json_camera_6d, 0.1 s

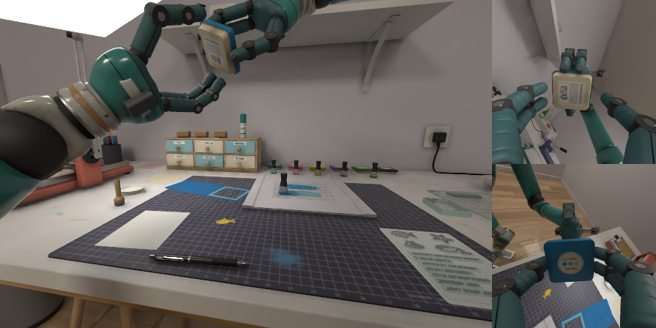R -37 -176 304, -73 64 -26, -67 -56 49, 55, tips 0 -41 145, 12 31 146, -12 31 146. L -58 -156 288, 72 -60 36, -9 -59 -80, 74, tips 0 46 145, 12 -44 146, -12 -45 146. Head -34 11. Camera 184, 0 -98 -18
{"right": {"position": [-0.037, -0.176, 0.304], "rotation": [-0.163, -0.527, -0.834, -0.667, -0.564, 0.487], "gripper": 0.055, "thumb": [0.000, -0.041, 0.145], "index": [0.012, 0.031, 0.146], "middle": [-0.012, 0.031, 0.146]}, "left": {"position": [-0.058, -0.156, 0.288], "rotation": [-0.688, -0.543, 0.482, -0.095, -0.591, -0.801], "gripper": 0.074, "thumb": [0.000, 0.046, 0.145], "index": [0.012, -0.044, 0.146], "middle": [-0.012, -0.045, 0.146]}, "head": [-0.600, 0.185]}

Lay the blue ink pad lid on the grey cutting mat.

{"right": {"position": [-0.037, -0.176, 0.304], "rotation": [-0.163, -0.527, -0.834, -0.667, -0.564, 0.487], "gripper": 0.040, "thumb": [0.000, -0.012, 0.138], "index": [0.012, 0.008, 0.139], "middle": [-0.012, 0.008, 0.139]}, "left": {"position": [-0.051, -0.158, 0.295], "rotation": [-0.690, -0.542, 0.479, -0.120, -0.567, -0.815], "gripper": 0.070, "thumb": [0.000, 0.045, 0.145], "index": [0.012, -0.043, 0.146], "middle": [-0.012, -0.043, 0.146]}, "head": [-0.600, 0.185]}
